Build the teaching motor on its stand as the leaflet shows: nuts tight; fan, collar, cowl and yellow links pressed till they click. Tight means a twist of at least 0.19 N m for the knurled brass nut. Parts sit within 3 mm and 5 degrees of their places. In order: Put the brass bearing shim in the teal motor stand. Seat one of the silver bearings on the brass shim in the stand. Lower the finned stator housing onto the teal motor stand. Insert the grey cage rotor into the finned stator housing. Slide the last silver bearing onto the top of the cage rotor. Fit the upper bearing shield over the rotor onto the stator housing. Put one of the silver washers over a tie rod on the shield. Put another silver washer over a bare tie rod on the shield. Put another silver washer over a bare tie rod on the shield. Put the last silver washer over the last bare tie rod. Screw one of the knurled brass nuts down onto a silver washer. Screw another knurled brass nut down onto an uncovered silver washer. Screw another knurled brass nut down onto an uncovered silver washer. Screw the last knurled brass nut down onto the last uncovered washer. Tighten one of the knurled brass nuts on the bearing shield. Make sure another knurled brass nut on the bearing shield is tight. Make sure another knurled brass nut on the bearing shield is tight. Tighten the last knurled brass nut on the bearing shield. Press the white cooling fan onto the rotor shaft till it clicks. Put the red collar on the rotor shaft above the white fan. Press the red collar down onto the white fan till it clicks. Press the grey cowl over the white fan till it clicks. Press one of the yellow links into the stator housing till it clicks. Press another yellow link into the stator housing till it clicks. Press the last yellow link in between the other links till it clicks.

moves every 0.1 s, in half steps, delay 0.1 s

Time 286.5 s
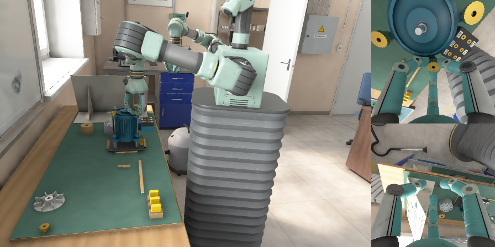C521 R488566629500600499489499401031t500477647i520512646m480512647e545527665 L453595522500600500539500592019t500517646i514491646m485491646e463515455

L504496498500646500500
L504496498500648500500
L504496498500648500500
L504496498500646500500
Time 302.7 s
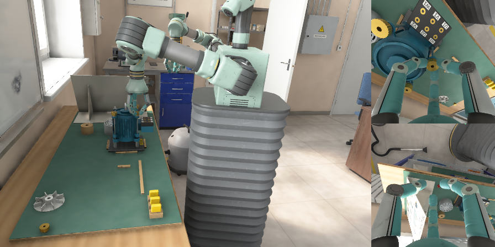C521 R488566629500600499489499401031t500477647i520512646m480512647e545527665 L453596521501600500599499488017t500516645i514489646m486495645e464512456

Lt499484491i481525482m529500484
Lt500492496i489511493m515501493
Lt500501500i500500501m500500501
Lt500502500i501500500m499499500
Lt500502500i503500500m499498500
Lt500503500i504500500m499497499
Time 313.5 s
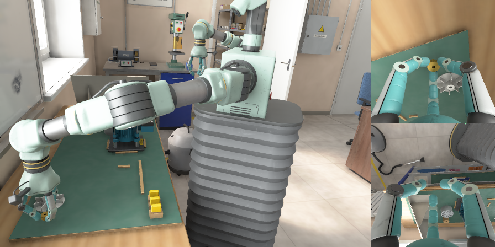C521 R522566616500600500464500407031t500477647i520512646m480512647e586527638 L411630397500600500410500457018t500518646i514492646m484491646e475543382

L482456635500456500500
L482458635500454500500
L483458636500454500500
L483458636500454500500
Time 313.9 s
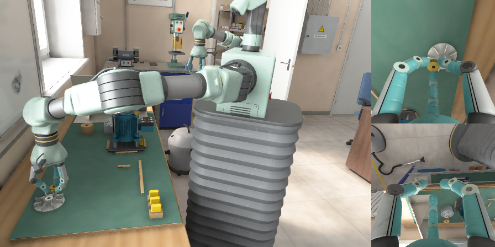C521 R522566617500600500464500407031t500477647i520512646m480512647e586527638 L408623419500600500424500435018t500518646i514492646m484491646e468538391

L485458637500456500500
L486458635500454500500i487505493m513507493
L489458635502454501500
L496458635503454499500
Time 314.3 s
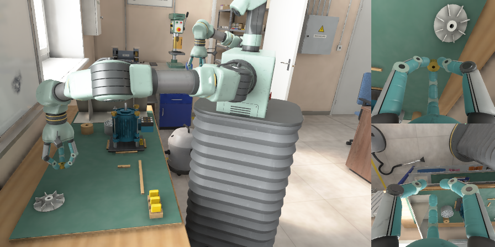C521 R522566617500600500464500407031t500477647i520512646m480512647e586527638 L405616442500600499444500417018t500518646i514492646m484491646e460535404

L500458635502456501500
L508458635500456500500
L513458634500456500500
L520458634500454500500
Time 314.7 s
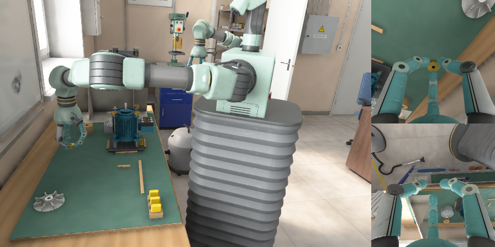C521 R522566617500600500464500407031t500477647i520512646m480512647e586527638 L404608469500600500471500404018t500518646i514492646m484491646e453532422

L527458632502454501500
L533458631502454501500
L538460629502456501500
L541460629501456498500e498480607
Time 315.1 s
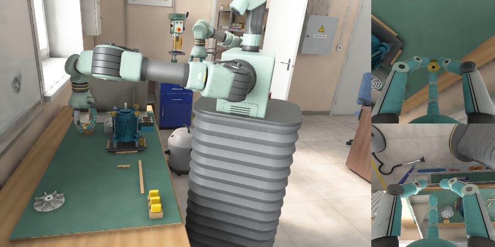C521 R522566617500600499464499407031t500477647i520512646m480512647e587527638 L408602491500600500498500400018t500518646i514492646m484491646e451529438

L542460627501456498500
L542458627500454500500i487504494
L544460628500454500500
L545460627502454501500
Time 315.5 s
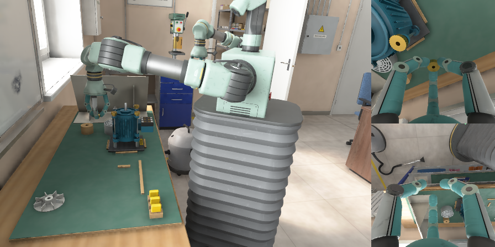C521 R522566617500600499464499407031t500477647i520512646m480512647e586527638 L415595514500600500524500403018t500518646i514492646m484491646e452525456

L543466623502456501500
L539472613502456501500
L532486592500456500500
L526498566500458500500
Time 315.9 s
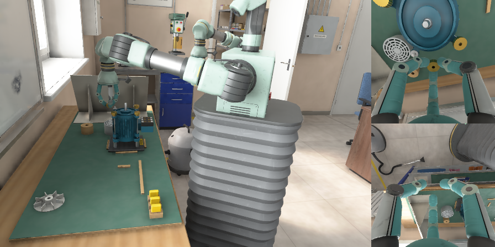C521 R522566617500600499464499407031t500477647i520512646m480512647e586527638 L421590533500600500546500411018t500518646i514491646m484491646e455524471

L515504534500470500500
L508504513502484501500
hold
Lm514506493
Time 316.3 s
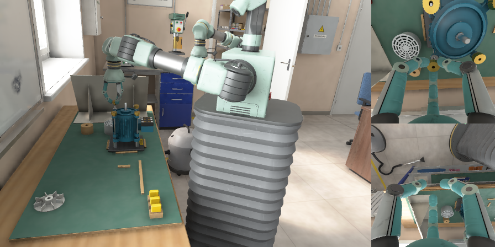C521 R522566617500600499464499407031t500477647i520512646m480512647e586527638 L424591542500600500563500422018t500518646i514491646m484491646e458526480

hold
hold
hold
L503498495
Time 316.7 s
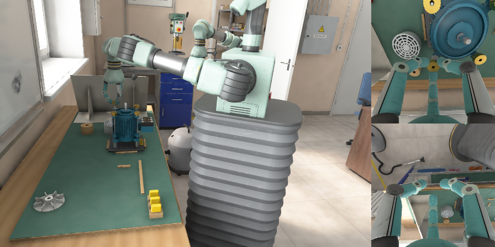C521 R522566617500600499464499407031t500477647i520512646m480512647e586527638 L424591542500600500563500422018t500517646i514491646m484491646e458526479

hold
L503498492
hold
hold
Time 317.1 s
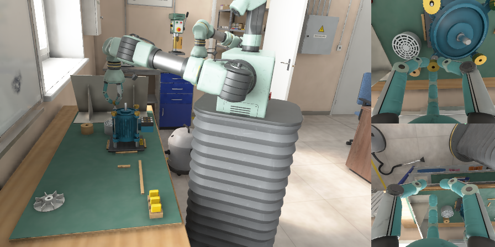C521 R522566617500600499464499407031t500477647i520512646m480512647e586527638 L424591542500600500563500422018t500517646i514491646m484491646e458526479

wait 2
L502500494
L502504494
L503508492
L502510494
